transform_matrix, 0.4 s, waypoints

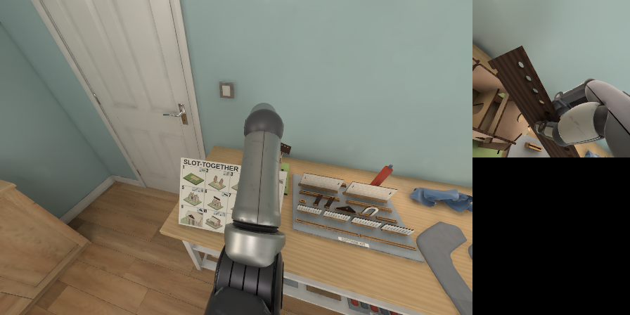R 66 -765 220, -25 8 -97, -39 -92 3, 0, tips 13 33 104, 20 45 106, 6 45 105, -9 36 47. Base. Head -75 40. Camera 72 -85 677, 20 -74 -64, -96 -27 0
matrix: 0.887 -0.391 -0.245 0.066 -0.385 -0.920 0.075 -0.765 -0.255 0.027 -0.967 0.220; gripper: 0.000; thumb: 0.013 0.033 0.104; index: 0.020 0.045 0.106; middle: 0.006 0.045 0.105; ring: -0.009 0.036 0.047
base: 0.000 0.000 0.000
head: -1.301 0.698

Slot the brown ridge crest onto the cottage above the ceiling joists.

matrix: 0.961 -0.080 -0.264 0.089 -0.089 -0.996 -0.021 -0.795 -0.261 0.044 -0.964 0.204; thumb: 0.015 0.046 0.099; index: 0.019 0.039 0.102; middle: 0.005 0.039 0.102
head: -1.299 0.699
